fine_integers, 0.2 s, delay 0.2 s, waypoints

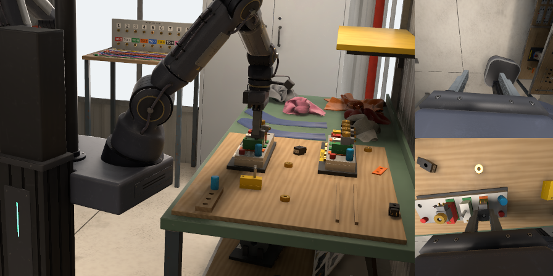R 379 -371 120, 1 0 -100, -97 -23 -1, 23. L 336 359 168, 0 1 -100, 18 -98 -1, 70. Base. Camera -1213 -973 562, 87 42 -27, 44 -90 4
37925,-37065,12001,-24566,19492,-74,2321,33642,35900,16806,-31198,-2822,14,6982,0,0,0

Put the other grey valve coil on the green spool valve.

37906,-37066,11263,-24646,19367,50,1903,33626,35913,16818,-31188,-2822,11,6982,0,0,4
